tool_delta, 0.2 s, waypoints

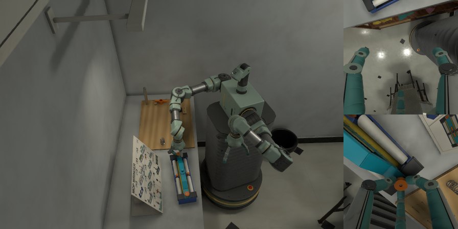R -40 1538 1151, -1 100 1, -38 -1 93, 23, tips 0 -19 146, 17 10 146, -17 10 145. L 276 1295 972, 0 100 0, -31 0 95, 142, tips 0 82 147, 71 -41 147, -71 -41 147. Base. Camera 1624, -4 71 71, 100 6 0

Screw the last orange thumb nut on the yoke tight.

R501500500500500573485t500511495i487492493m513491493 L500500500 B500500500
